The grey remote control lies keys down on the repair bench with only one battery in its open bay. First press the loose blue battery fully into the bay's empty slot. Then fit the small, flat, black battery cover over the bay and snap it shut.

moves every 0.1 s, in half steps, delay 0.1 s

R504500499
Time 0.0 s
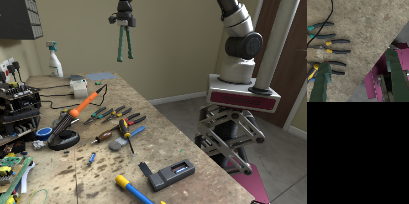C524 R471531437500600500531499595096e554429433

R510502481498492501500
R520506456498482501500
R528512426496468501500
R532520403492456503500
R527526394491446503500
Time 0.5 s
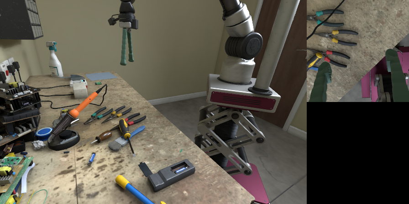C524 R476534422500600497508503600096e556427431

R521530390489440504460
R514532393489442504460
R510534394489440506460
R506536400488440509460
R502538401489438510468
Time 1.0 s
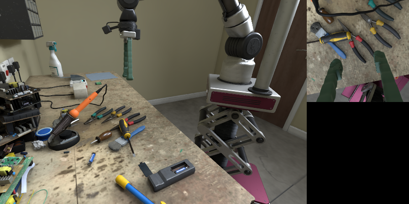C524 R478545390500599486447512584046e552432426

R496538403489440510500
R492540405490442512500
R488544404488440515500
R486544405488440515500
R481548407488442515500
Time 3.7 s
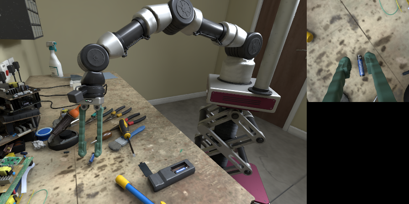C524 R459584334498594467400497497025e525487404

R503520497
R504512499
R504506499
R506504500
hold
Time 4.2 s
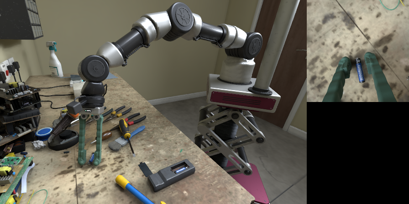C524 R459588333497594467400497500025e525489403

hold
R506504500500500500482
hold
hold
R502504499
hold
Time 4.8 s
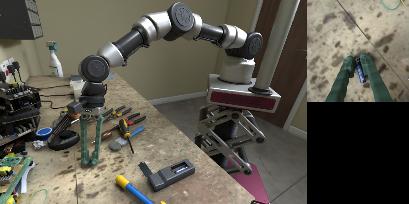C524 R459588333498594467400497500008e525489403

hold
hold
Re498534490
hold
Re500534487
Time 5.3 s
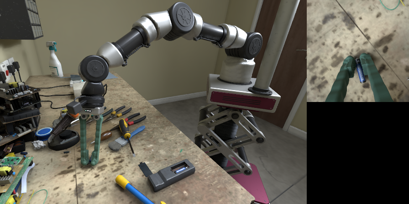C524 R459588333498594467400497500008e526489402

R510492498501502502500
R516474498501504502500
R533456496500514504500
R552448496498528507500
R568448494498538507500
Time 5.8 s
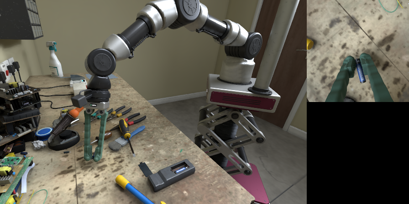C524 R465581332491594466401494512008e532472400

R577456495496548508500
R586464496493554509500
R593470498489556510500
R591478498486554509500
R593486498483554511500
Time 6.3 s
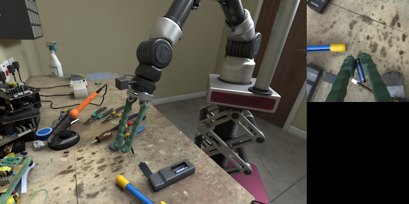C524 R488571331466588467419490558008e558447388

R593492498481552511500
R599496496478550510500
R597502496478546510500
R582512497482538509500
R563518498488526507500e517518477
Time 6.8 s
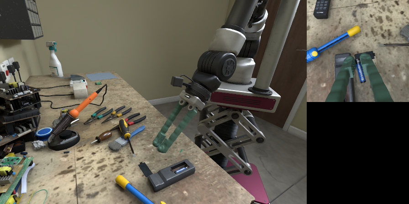C524 R515572330443577470455501589008e586443373

R540516498493512505500e490516491
R523512500498504501500
R514508497
hold
hold
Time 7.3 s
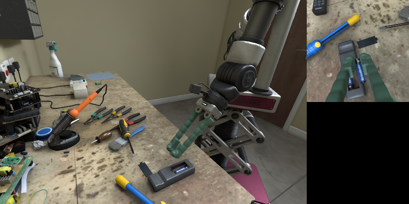C524 R519574330441576471458503591008e589445370

hold
hold
hold
R503498497
R502500495
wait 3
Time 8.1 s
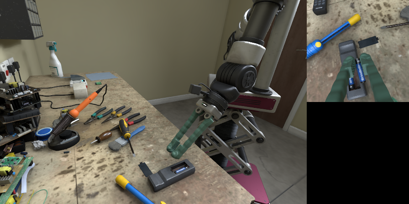C524 R519575330442576471458503591008e589445370

R510508486
R514518475
R512524481501498502500
R507524491
R505518496
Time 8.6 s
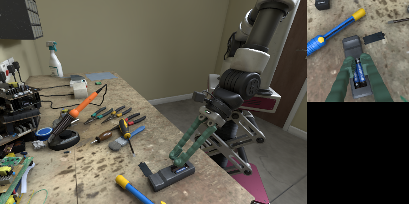C524 R521580326441575470457502590008e589450366

R504512499
R506506500
R507502502500500500506
hold
hold
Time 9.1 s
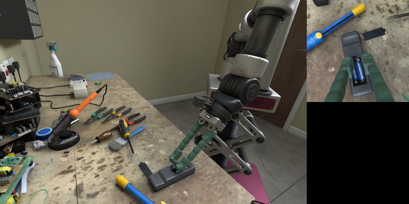C524 R521582327441575470457502590015e589451365

hold
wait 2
Re457500516
Re437498525
Re425496534
R502498499e422498537
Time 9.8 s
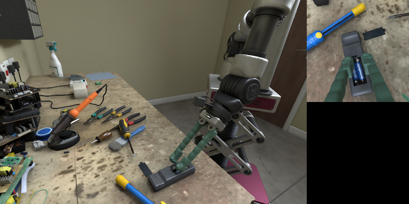C524 R521581326441575470457502590015e582450368

Re420502538
R502500499e421506540
R502500499499500498500e420510542
Re420512544
R502500499e420516544
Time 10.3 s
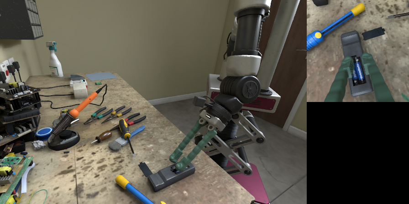C524 R521581327442575470457503590015e567451377

R502500499500500500500e423520546
R502500499502500499500e426520549
R498494501507498489500e450502544
R494488500511496479500
R490486497516496473500
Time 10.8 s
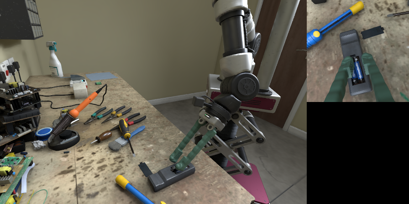C524 R520580327448581474456501590015e556451385

R489492498517496472500e483490530
R485496495516494473500e453512541
R485502499513494472500
R489506500512494474500
R494508500511496479500
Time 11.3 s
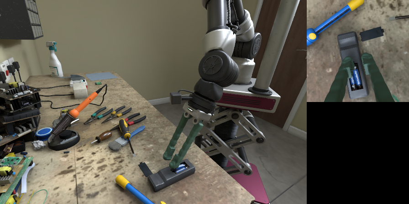C524 R515579326470594484453500588015e549453393

R501510502506498487500
R508510504502498495500
R512508504
R512508504
R510510505
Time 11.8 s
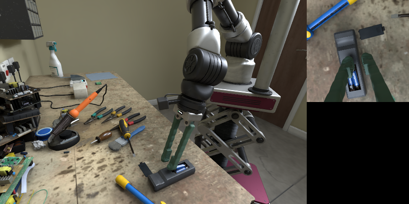C524 R516581327476596487452500588015e545456394

R508506504
R508496504
R510488503
R515492507
R521500511
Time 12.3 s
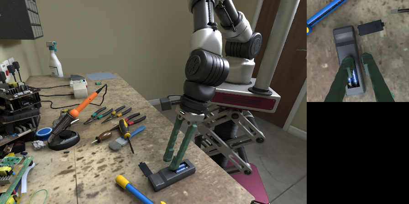C524 R518581328476596487452500588015e546454395

R518510508
R510514503
R505514502e486514503
R503508501e485512506
R503506501e483512511
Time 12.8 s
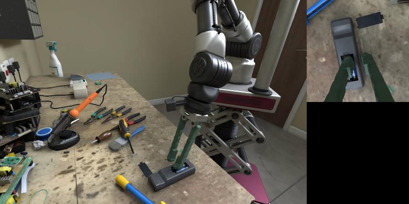C524 R520583329476596486452500588015e547454393

Re481514511
hold
hold
R503488501499508498500
R501472502498520494485
R499466503496540489500
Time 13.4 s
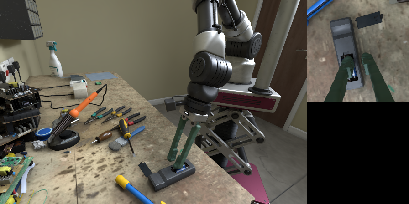C524 R520582330477596487456502590015e547452394

R497470503494556485500
R494476502494564485500
R493480505494564485500
R491486505496564484500
R486490507497564486500
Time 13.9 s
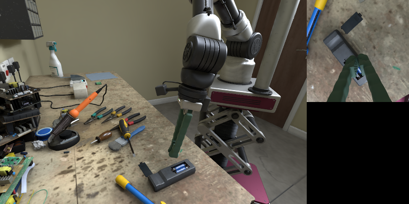C524 R518574331485599492510510599000e546452398

R486496507498564488500e478520510
R484500508500564487500e479524506
R486506507501564487500e477530502
R484510508502564489500e469536507
R488512509504554492500e462540514
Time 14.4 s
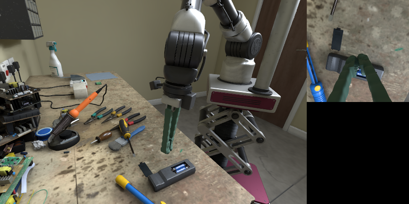C524 R512575333496600498571505570000e543455397

R492512507504544492500e461542516
R494510502502532495500e467538514
R496506501501520497500e473530514
R501502502500510500500
hold
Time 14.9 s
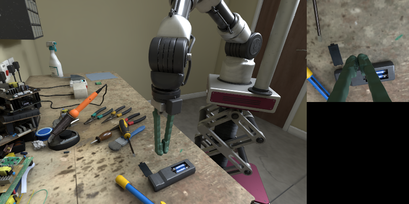C524 R510577335500600500587500549000e540460398

hold
hold
R502500499
R494502496
R482508492502498499500
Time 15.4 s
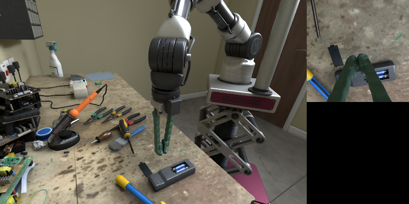C524 R509578334500600500587500549000e539460398

R470516488502496499500
R465520485500496500500
R465524485498496501500
R467528487500496500500
R475530490
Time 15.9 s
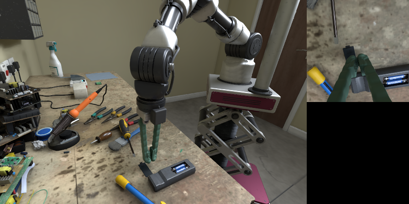C524 R499585331501600501585499552000e535472395

R489526493499498503500
R497520497
R502516499
R506512504
R514508514
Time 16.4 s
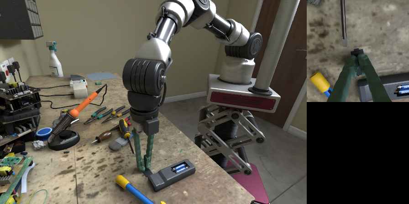C524 R498588330499600500585501553000e534476394

R527508526502488499500
R538508535502468499500
R544508537501452497500
R543508535501448497500
R544508533501448497500
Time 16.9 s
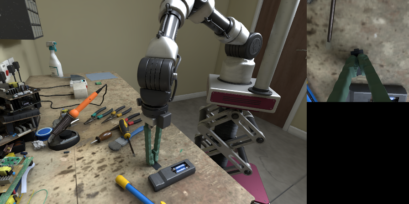C524 R506588338499600500565501576000e533469401

R543508529501448497500e484500527
R541508525501450497500e486504525
R541508525502446499500
R541508523502448499500
R540508521503450497500
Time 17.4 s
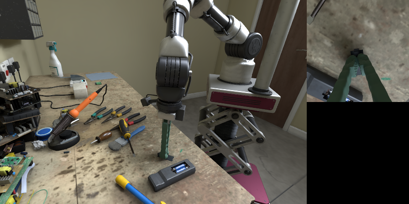C524 R515588344499600499522501598000e533464406

R542508521503448497500
R542508521501446497500
R544508522501446497500
R546508521501448497500
R546506519502448499500
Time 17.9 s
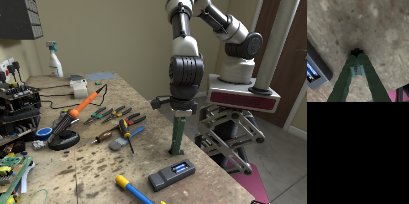C524 R526589349499600499469500595000e532462410

R550506520502448499500e487508517
R550506520501452497500e489506517
R545506518501460497500e489510517
R533506513502472499500
R519506506
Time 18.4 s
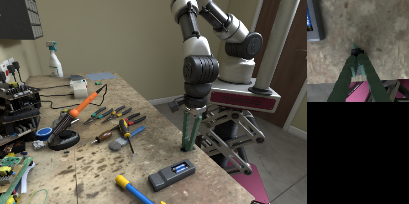C524 R536589353499600500438500578000e533460411

hold
hold
R515506505501496497500
R523506511502490499500
R529506515502488499500
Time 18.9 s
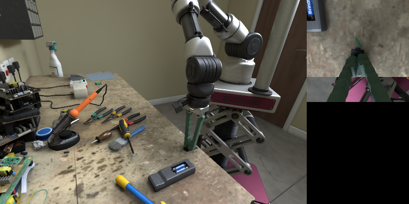C524 R538589354499600500435500576000e533459411

R529506515502488499500
R523506511500490500500
R520504508
R515496505501498497500
R510486505502500499530
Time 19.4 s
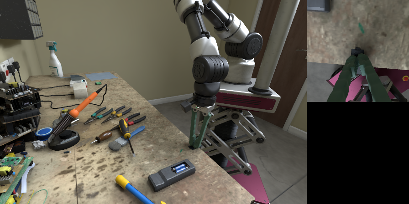C524 R543588356500600500430500571000e534458411

R510478503500512500500
R514478503500524500500
R517484505502528499500
R517490506502530499500
R519494506500526500500
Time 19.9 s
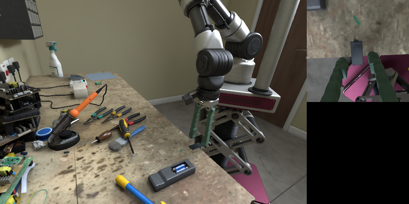C524 R546584358501600501448500585036e538452412

R517496505500520500500
R512498504500512500500
hold
hold
hold
hold
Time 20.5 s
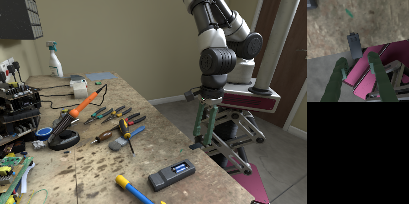C524 R548583359501600500454500589036e539451411

R502500499
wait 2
R503518501
R504534500
R504532499501500502500
R502522499
hold
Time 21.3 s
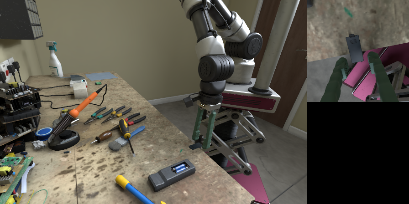C524 R548589359500600500454500589036e538455408

R502504499
hold
R504500499500500500495
hold
hold
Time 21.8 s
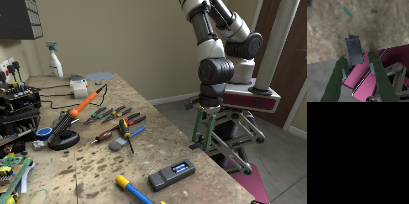C524 R548590359500600500454500589031e538455408

hold
R504500500500500500487
hold
hold
R502500499
R502500499500500500496
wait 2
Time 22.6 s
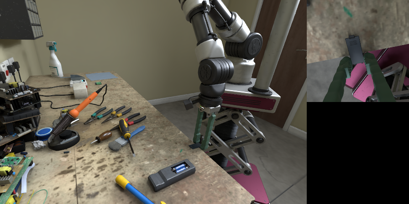C524 R548590359501600500454500589021e538455408

R503482497
R502464493501500497500
R501446480505500492500
R501436463508500486500
R498444443508500482500
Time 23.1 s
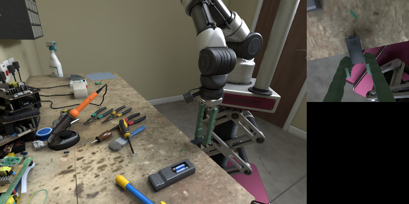C524 R548579354505600503454500589021e537453412

R498462430510498481500
R496486431507498485500
R497502441505500490500e483552470
R500508460502500495500
R501510474
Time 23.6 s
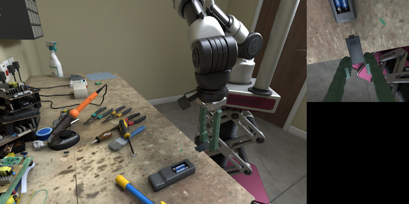C524 R546575338518598510453500588021e534464403

R502508489500500500500
hold
hold
R485500493
R467502485
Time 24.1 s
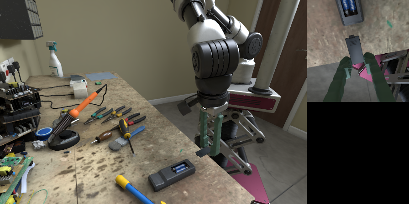C524 R543576336518598510453500589021e534466402

R458506479
R456508478500498500500
R456510478
R456512480
R467514485
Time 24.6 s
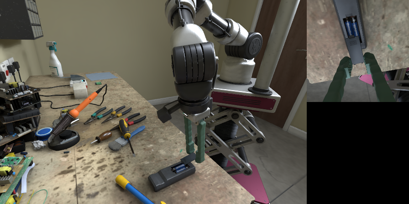C524 R532579331519598510453500588021e531475399

R479514489
R489512493
R497510497
R501506497
hold
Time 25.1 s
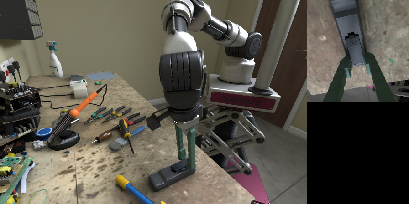C524 R528582329518598510453500588021e531479397

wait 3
R502500499
R502502499500502500510
R503502501500502500505
R503500501500500500500
hold
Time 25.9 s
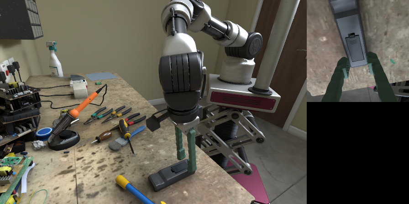C524 R528582329519598510453500588026e531479397

hold
hold
R499492496496500508473
R491486493492500514500
R486488490492500518500
R481496488491500521500
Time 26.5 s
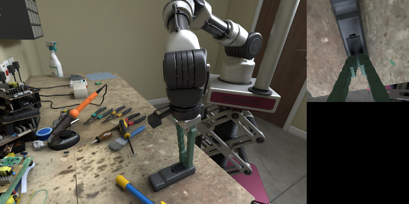C524 R527580328512599506453500588000e532474398

R483506489492500518500
R489512493492500514500
R497516497
R500516500499500503500
R502516499
